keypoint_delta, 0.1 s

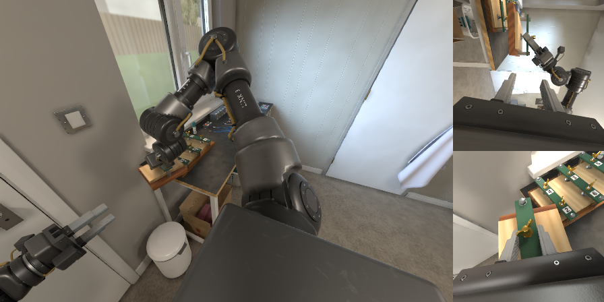R -268 389 471, -51 69 52, 71 -1 71, 34. L -328 378 232, 52 1 85, 17 -98 -9, 48. Camera 582, 0 58 81, 100 0 0

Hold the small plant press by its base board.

R485477471504498497450498454 L514516524486498508499501500
